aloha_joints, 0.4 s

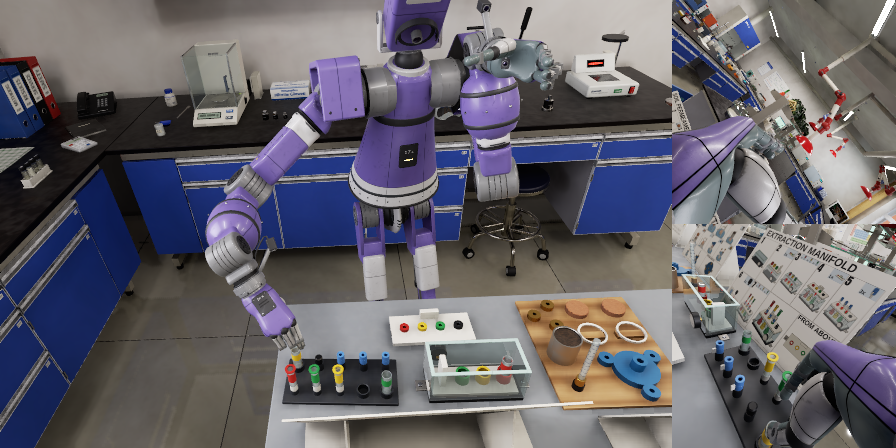R joints 28 53 -4 82 80 -69 -22, 463 -389 963, -8 24 -97, 94 34 0, 17, tips 15 25 124, 15 69 125, 6 44 74, -10 40 66. L joints 68 -11 -21 133 -11 -97 100, 456 3 1468, 67 -73 7, -73 -68 -4, 96, tips 15 12 123, 21 -106 124, 4 -106 125, -13 -107 122. Torso joints 523. Base. Camera 1079 -380 1670, -81 13 -58, 20 98 -7
[1.185, -0.192, -0.368, 2.325, -0.196, -1.692, 1.752, 1.00, 0.015, 0.012, 0.123, 0.021, -0.106, 0.124, 0.004, -0.106, 0.125, -0.013, -0.107, 0.122, 0.488, 0.927, -0.074, 1.423, 1.401, -1.208, -0.393, 0.17, 0.015, 0.025, 0.124, 0.015, 0.069, 0.125, 0.006, 0.044, 0.074, -0.010, 0.040, 0.066, 0.523, 0.000, 0.000, 0.000]

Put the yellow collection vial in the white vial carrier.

[1.185, -0.192, -0.369, 2.325, -0.197, -1.693, 1.752, 1.00, 0.015, 0.012, 0.123, 0.021, -0.106, 0.124, 0.004, -0.106, 0.125, -0.013, -0.107, 0.122, 0.485, 0.931, -0.069, 1.413, 1.407, -1.210, -0.400, 0.17, 0.015, 0.025, 0.124, 0.015, 0.069, 0.125, 0.006, 0.044, 0.074, -0.010, 0.040, 0.066, 0.523, 0.000, 0.000, 0.000]
